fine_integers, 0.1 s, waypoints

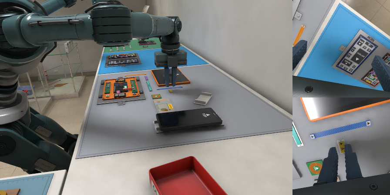R 512 -305 886, 0 1 -100, 93 -35 -1, 13. L 402 111 1078, 0 0 -100, 0 100 0, 110. Base. Camera 98 -934 1179, 40 82 -42, 89 -46 -6
51207,-30497,88621,-25760,-17774,-101,1315,40160,11125,107771,-22,31411,-7,11000,0,0,0

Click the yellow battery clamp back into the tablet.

51226,-30792,86736,-25735,-17922,-21,1179,40172,11110,107768,-24,31411,-3,11000,91,26,8
